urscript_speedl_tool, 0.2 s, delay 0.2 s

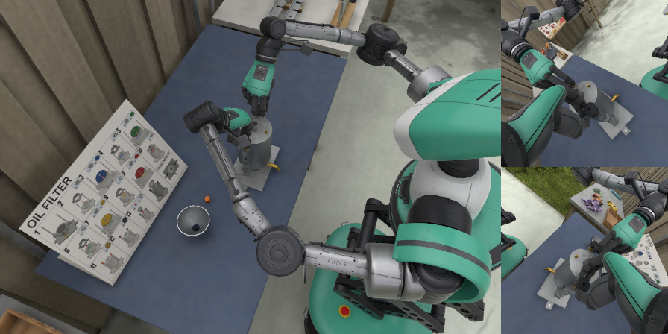R 32 818 703, 2 100 -1, -38 -1 -92, 22, tips 15 26 124, 23 62 124, 6 63 123, -10 40 62, -21 40 55. L -34 819 584, -1 100 1, -62 0 -79, 6, tips 14 -41 121, 20 -69 125, 6 -54 122, -10 -43 55, -22 -42 51. Base. Camera 1810, 0 85 52, 100 1 0

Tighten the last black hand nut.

speedl(in_tool([-0.004, 0.000, 0.001, 0.01, 0.00, 1.28]), a=5) # right
rq_move(237) # right
set_thumb([-0.001, -0.022, 0.013]) # right
set_index([0.003, 0.015, 0.005]) # right
set_middle([0.000, 0.014, 0.005]) # right
set_ring([0.001, 0.004, -0.013]) # right
set_little([-0.001, 0.003, -0.006]) # right
speedl(in_tool([0.000, 0.000, 0.000, 0.00, 0.00, 0.00]), a=5) # left
rq_move(255) # left
set_thumb([0.000, 0.004, 0.006]) # left
set_index([0.001, -0.005, 0.002]) # left
set_middle([0.000, -0.006, 0.000]) # left
set_ring([0.000, 0.000, 0.000]) # left
set_little([0.000, 0.000, 0.000]) # left
set_base([0.000, 0.000, 0.00])
